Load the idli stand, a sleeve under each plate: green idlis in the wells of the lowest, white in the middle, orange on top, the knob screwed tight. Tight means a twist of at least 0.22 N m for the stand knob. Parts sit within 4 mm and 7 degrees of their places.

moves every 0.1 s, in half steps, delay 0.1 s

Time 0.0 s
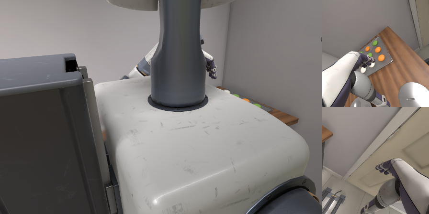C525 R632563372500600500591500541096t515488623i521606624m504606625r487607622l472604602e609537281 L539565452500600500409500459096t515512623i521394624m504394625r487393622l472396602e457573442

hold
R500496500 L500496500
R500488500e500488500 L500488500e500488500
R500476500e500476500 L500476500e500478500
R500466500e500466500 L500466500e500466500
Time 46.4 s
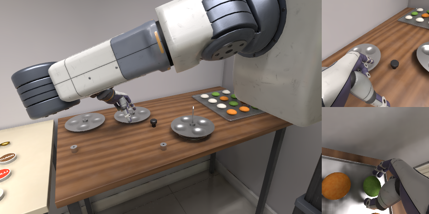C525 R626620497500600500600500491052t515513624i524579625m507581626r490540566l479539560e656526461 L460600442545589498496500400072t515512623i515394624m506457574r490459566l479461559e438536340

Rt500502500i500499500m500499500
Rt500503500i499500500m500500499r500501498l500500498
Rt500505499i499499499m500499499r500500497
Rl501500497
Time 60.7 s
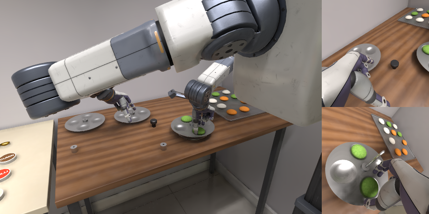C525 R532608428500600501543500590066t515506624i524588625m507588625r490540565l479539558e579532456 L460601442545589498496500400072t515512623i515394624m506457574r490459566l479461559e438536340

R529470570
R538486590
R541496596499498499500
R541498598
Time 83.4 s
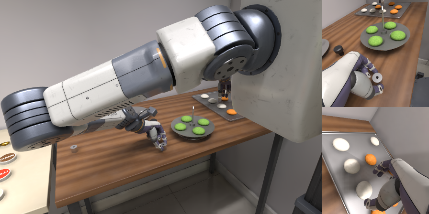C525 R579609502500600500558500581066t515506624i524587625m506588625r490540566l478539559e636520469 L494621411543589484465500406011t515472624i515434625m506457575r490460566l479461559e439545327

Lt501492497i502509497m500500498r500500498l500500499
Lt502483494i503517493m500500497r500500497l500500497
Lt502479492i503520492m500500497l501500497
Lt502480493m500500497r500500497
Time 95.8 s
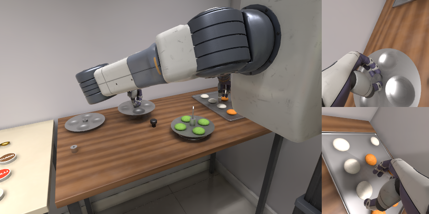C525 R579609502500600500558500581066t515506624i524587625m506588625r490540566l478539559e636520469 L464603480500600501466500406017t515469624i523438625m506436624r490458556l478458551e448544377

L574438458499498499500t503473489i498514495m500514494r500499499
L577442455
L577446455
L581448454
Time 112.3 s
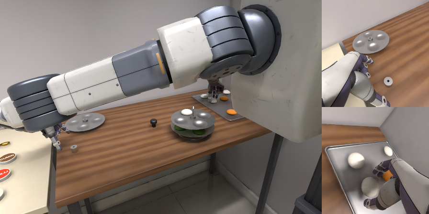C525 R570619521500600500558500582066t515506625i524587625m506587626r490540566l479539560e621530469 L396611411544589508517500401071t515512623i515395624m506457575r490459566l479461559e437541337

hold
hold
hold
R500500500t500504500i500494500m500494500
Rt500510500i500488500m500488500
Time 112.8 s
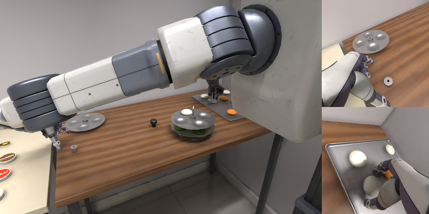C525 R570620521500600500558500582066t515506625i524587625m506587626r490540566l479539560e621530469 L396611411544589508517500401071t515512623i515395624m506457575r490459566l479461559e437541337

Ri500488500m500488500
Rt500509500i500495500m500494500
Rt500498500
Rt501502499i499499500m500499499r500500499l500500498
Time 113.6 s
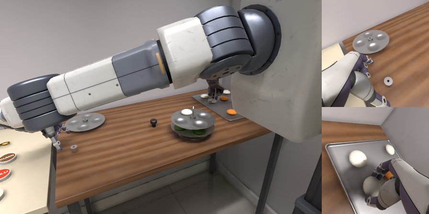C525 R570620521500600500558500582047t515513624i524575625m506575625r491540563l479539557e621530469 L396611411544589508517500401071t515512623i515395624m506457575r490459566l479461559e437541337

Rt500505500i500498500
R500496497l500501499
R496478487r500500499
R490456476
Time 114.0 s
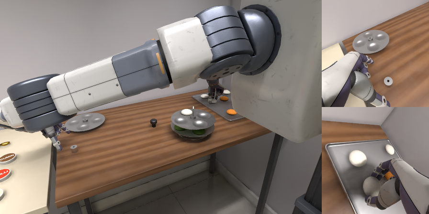C525 R570618520500600500558500582046t515513624i524575625m506575625r490541561l479540556e622529469 L396611411544589508517500401071t515512623i515395624m506457575r490459566l479461559e437541337

R480446449500498500500
R472448425
R468452413500496500500
R465454410500496500500
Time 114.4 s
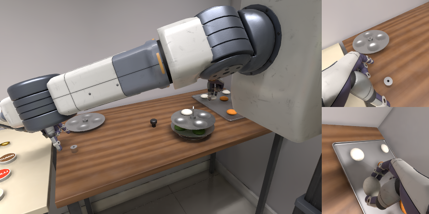C525 R564607506500600501556500583046t515513624i524575625m506575625r490541561l479540555e624522470 L396611411544589508517500401071t515512623i515395624m506457575r490459566l479461559e437541337

R465458410499496499500
R465458410499496499500
R465458410500496500500
R465458407500496500500
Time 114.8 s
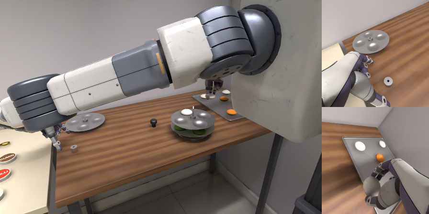C525 R557598487500600501554499584046t515513624i524575625m506575625r490541561l479540555e619518470 L396611411544589508517500401071t515512623i515395624m506457575r490459566l479461559e437541337

R465460407499496499500
R464460409497496500500e450476496 Le500502500
R464460411497494500500e439452491
R465458410499494499500e429432484
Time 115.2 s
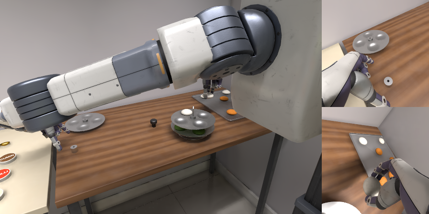C525 R549589467500600500550500586046t515513624i524575625m506575625r490541561l479540555e609512470 L396611411544589507517500401071t515512623i515395624m506457575r490459566l479461559e437541337

R465460410500496500500e423428475
R465460407500496500500e423440470
R465464407499496499500e426466470
R465474407499496499500e430486471
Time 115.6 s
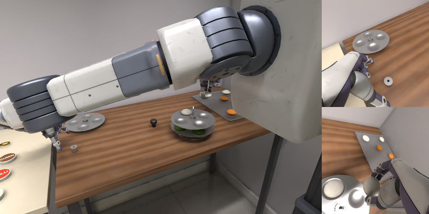C525 R541580447500600501548499588046t515513624i524575625m506575625r490541561l479540555e592500464 L396611411544589508517500401071t515512623i515395624m506457575r490459566l479461559e437542337

R465490407497496500500e425498466
R466512411499496499500e426520467
R475550439500496500500e449574484
R487582473500496500500e483622503 Le497496503
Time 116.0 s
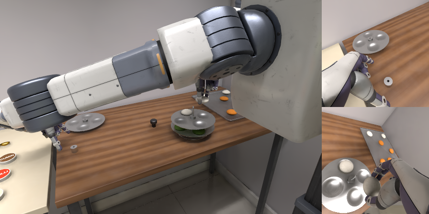C525 R534583429500600501545499589046t515513624i524575625m506575625r490541561l479540555e577507458 L396611410544589508517500401071t515512623i515395624m506457575r490459566l479461559e437542337

R497594494499496501500e500616506
R501586501e503578500
R503566500e501558496
R500540497e501538496
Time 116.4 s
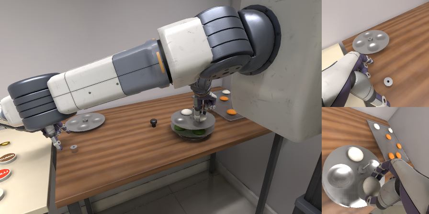C525 R533601429500600500543500590046t515513624i524575625m506575625r490541561l479540555e577526458 L396611411544589508517500401071t515512623i515395624m506457575r490459566l479461559e437541337

R499520499e500518497
Re503508500
R501500501
hold
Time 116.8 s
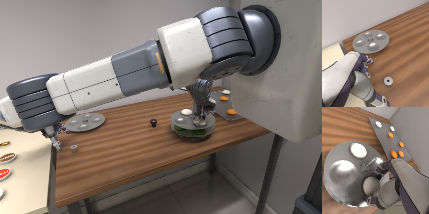C525 R533604429500600500543500590046t515513624i524575625m506575625r490541561l479540555e578529458 L396611411544589508517500401071t515512623i515395624m506457575r490459566l479461559e437541337

hold
hold
Rt500502500i500499500m500499500
R500498500t500501500i500499500m500499500
Rt500498500i500502500m500502500
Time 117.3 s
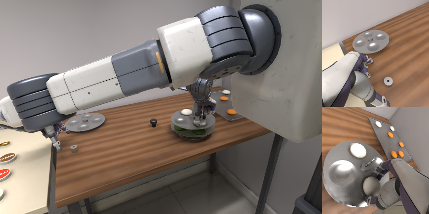C525 R533604429500600500543500590047t515513624i524575625m506575625r490541561l479540555e578529458 L396611411544589508517500401071t515512623i515395624m506457575r490459566l479461559e437541337

Rt500496500i500505500m500504500
Rt500490500i500513500m500513500r500500501l500500501
Rt500493500i500511500m500511500r500500502l500500502
Rt500497500r500499504l500499503
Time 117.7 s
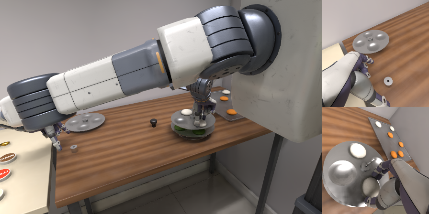C525 R533604428500600500543500590061t515507625i524583625m506583626r490541561l479540556e578529458 L396611411544589508517500401071t515512623i515395624m506457575r490459566l479461559e437541337

R500494503r500499503
R502470507r500500502l500499502e501470504
R504448518r500500502e503430508
R510440547500502500500e519398515 Le500500500
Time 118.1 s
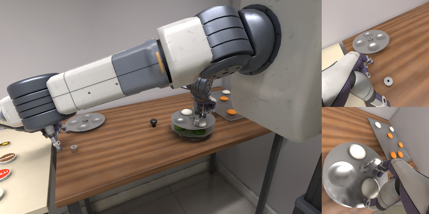C525 R534599430500600500543500590066t515506625i524588625m506587625r490540565l478539559e578522459 L396611411544589508517500401071t515512623i515395624m506457575r490459566l479461559e437540337

R518442573e544408523
R522452592499504499500
R525470597499504499500
R525486600500504500500
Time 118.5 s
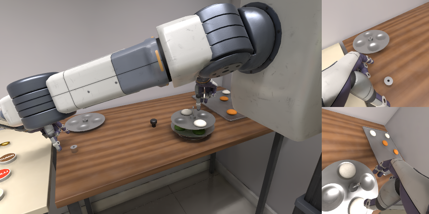C525 R538588446500600500545500589066t515506625i524588625m506587625r490540566l478539559e591507465 L396611411544589508517500401071t515512623i515395624m506457575r490459566l479461559e437540338

R524496602501504501500
R522504603500504500500
R524510602500504500500
R524514602500506500500
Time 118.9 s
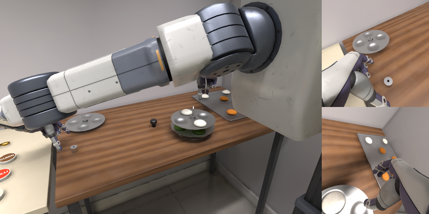C525 R543588468500600499548500588066t515506625i524588625m506587625r490540566l478539559e604505468 L396611411544589508517500401071t515512623i515395624m506457575r490459566l479461559e437540338

R525516600e544522509
R525520600503504500500
R524520599503504500500
R524520602500506500500
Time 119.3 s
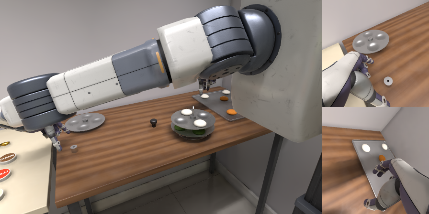C525 R549592489500600500551500586066t515506625i524588625m506587625r490540566l478539559e612509470 L396611411544589508517500401071t515512623i515395624m506457575r490459566l479461559e437541337

R524522602500506500500
R524522599501504501500
R524522599501504501500
R524524602
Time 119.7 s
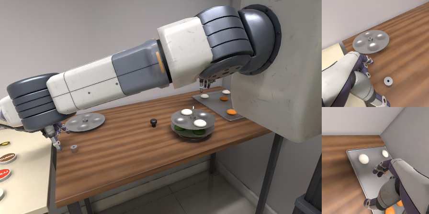C525 R555596511500600499554500584066t515506625i524588625m506588625r490540566l478539559e614514470 L396611411544589508517500401071t515512623i515395624m506457575r490459566l479461559e437541337

R522526600501504501500
R521530596503504500500
R519536589501504499500
R515540571
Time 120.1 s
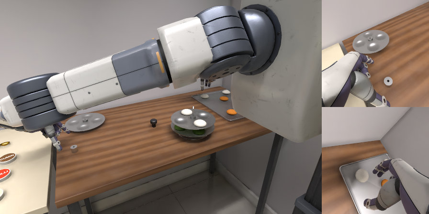C525 R561602533501600499556500583066t515506625i524588625m506588625r490540566l478539559e609522470 L396611411544589508517500401071t515512623i515395624m506457575r490459566l479461559e437541337

R509540548501502501500
R502524521
R499508504
hold
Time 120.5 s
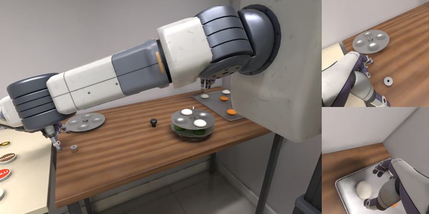C525 R563609542500600499557500582066t515506625i524588625m506588625r490540566l478539559e605528468 L396611411544589507517500401071t515512623i515395624m506457575r490459566l479461559e437541337

R499500499
R499506499
R499528496
R498550493
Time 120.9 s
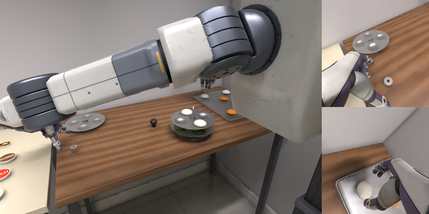C525 R563610541500600500558500582066t515506625i524588625m506588625r490540566l478539559e604529468 L396611411544589508517500401071t515512623i515395624m506457575r490459566l479461559e437541337

R497554494
R499544499501500501500
R499524499
hold
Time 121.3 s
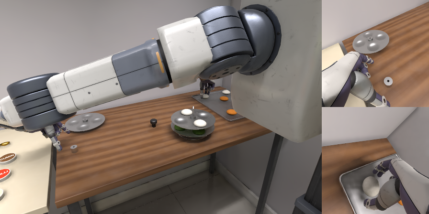C525 R562620541500600500557500582066t515506625i524588625m506588625r490540566l478539559e601535466 L396611411544589508517500401071t515512623i515395624m506457575r490459566l479461559e437541337

hold
hold
Rt500506500i500492500m500493500
Rt500511500i500488500m500488500
Rt500511500i500488500m500488500
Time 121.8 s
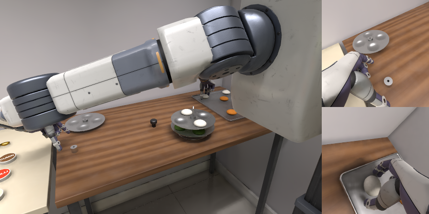C525 R562620540500600500557500582060t515508625i524584625m506584625r490540566l478539559e601535466 L396611411544589508517500401071t515512623i515395624m506457575r490459566l479461559e437541337

Rt500510500i500495500m500495500
Rt500499500i499500500
Rt501502499i499499499m500498499r500501499l501500499
Ri499498500r500500497l501501498
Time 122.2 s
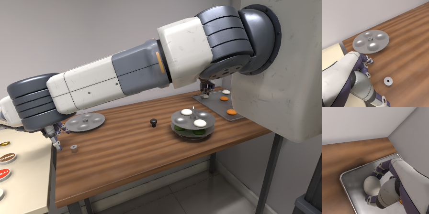C525 R562620540500600500557500582048t515514625i524577625m506578626r490540566l478539559e601535466 L396611411544589508517500401071t515512623i515395624m506457575r490459566l479461559e437541337

Rt500504499i500497500m500497499l501500497
Rr500500497l500500498
Rt500504500l500501498
Rr500501498
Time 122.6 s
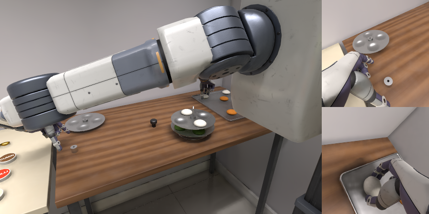C525 R562620540500600500557500582047t515514624i524576625m506576625r490540563l479539556e601535466 L396611411544589508517500401071t515512623i515395624m506457575r490459566l479461559e437541337

R500496497
R494476486500496500500
R485456469500490500500
R472450440500482500500
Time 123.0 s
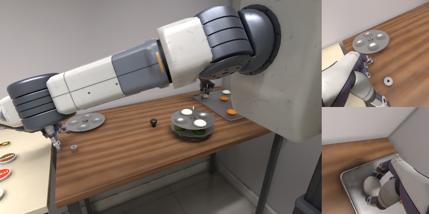C525 R561617538500600501556500583046t515515624i524576625m506576625r490541561l479540555e605530468 L396611411544589508517500401071t515512623i515395624m506457575r490459566l479461559e437541337

R465456416499476499500
R459460404499470499500
R458464403500468500500
R458466403500468500500
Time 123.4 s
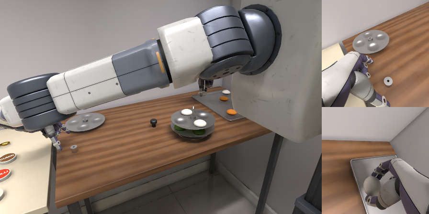C525 R553607521500600501539499592046t515515624i524576625m506576625r490541561l479540555e613519470 L396611411544589508517500401071t515512623i515395624m506457575r490459566l479461559e437541337

R458468403497466500500
R458468403497466500500
R458468403499464499500
R456470404499464499500e489470497
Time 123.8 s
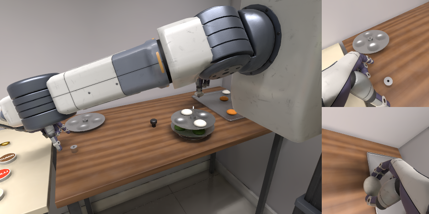C525 R544600500500600501515499599046t515515624i524576625m506576625r490541561l479540555e614512470 L396611411544589508517500401071t515512623i515395624m506457575r490459566l479461559e437541337

R455468403500462500500e484468496
R458468403500462500500e480472495
R458468403497462500500t499504500e476476493
R458468403497464500500
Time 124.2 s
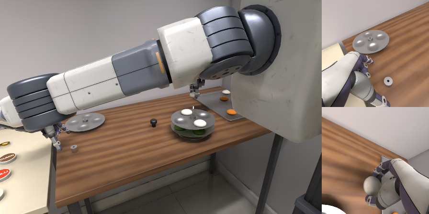C525 R534593479500600501487499599046t515515624i524576625m506576625r490541561l479540555e609506469 L396611411544589508517500401071t515512623i515395624m506457575r490459566l479461559e437541337

R456468402500464500500
R456470404500464500500
R458474403499466499500
R456478402497466500500
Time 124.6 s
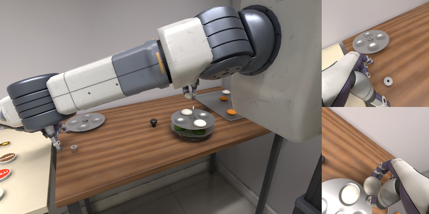C525 R524587458500600501460499592046t514515624i524576625m506576625r490541561l479540555e601502467 L396611411544589508517500401071t515512623i515395624m506457575r490459566l479461559e437541337

R458488406500468500500
R464516417500468500500
R471548432500470500500
R484574465499474501500
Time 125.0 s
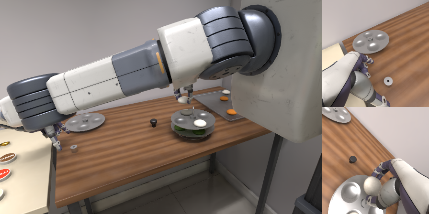C525 R516587439501600501439500580046t514515624i524576625m506576625r490541561l479540555e590504464 L396611411544589508517500401071t515512623i515395624m506457575r490459566l479461559e437541337

R494584489499480501500e499568507
R501568501499488501500e509568508
R503542503e507546504
R501520501500498500500t501504500e504524501
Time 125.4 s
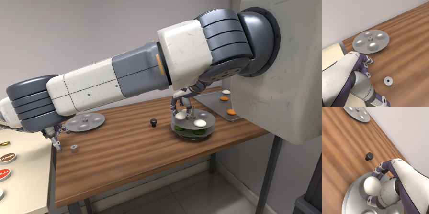C525 R514602436500600500430500571046t514515624i524576625m506576625r490541561l479540555e590517465 L396611411544589508517500401071t515512623i515395624m506457575r490459566l479461559e437540337

Re500508500
hold
hold
Rt501503500m500498500
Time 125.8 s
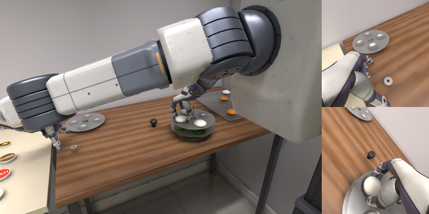C525 R514604436500600500429500571046t514515625i524576625m506576625r490541561l479540555e590518465 L396611411544589508517500401071t515512623i515395624m506457575r490459566l479461559e437541337

R500498500t500501500i500499500m500499500
Rt500499500i500501500m500501500
Rt500497500i500504500m500504500
Rt500495500i500507500m500506500
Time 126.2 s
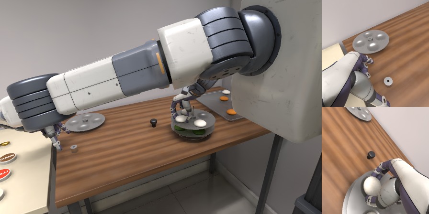C525 R514604436500600500429500571048t515513625i524577625m506577625r490541561l479540555e590517465 L396611411544589508517500401071t515512623i515395624m506457575r490459566l479461559e437541337

Rt500491500i500511500m500510500r500500502l500500502
Rt500494500i500508500
R500496500m500505500
R500472500500504500500r500500502l500500502
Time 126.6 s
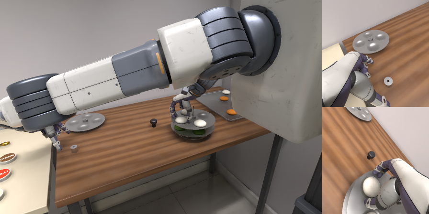C525 R514604436500600500429500571066t515506625i524587626m506587625r490541563l478540557e590517465 L396611411544589508517500401071t515512623i515395624m506457575r490459566l479461559e437541337

R501444501500506500500
R510424513500512500500r500500502
R520418528500518500500l500499501
R537438553500522500500r500499501
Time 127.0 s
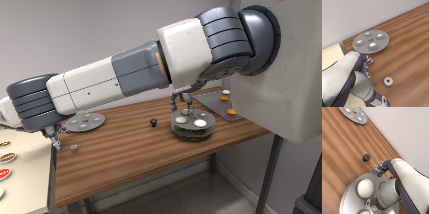C525 R516591438500600500434500576066t515506625i524587626m506587625r490541565l478540559e594508466 L396611411544589508517500401071t515512623i515395624m506457575r490459566l479461559e437541337

R555466579500524500500
R565486591499526499500
R566494593499526499500
R562496591500526500500l501500500
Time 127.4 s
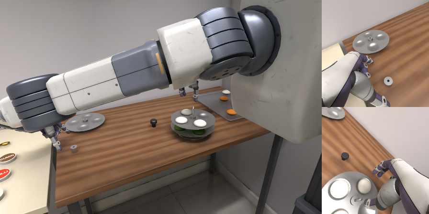C525 R528584454500600500449500586066t515506625i524587626m506587625r490540566l478539559e611504469 L396611411544589508517500401071t515512623i515395624m506457575r490459566l479461559e437541337

R562498591500528500500
R563500590501528499500
R565500591501528499500
R565500591500530500500
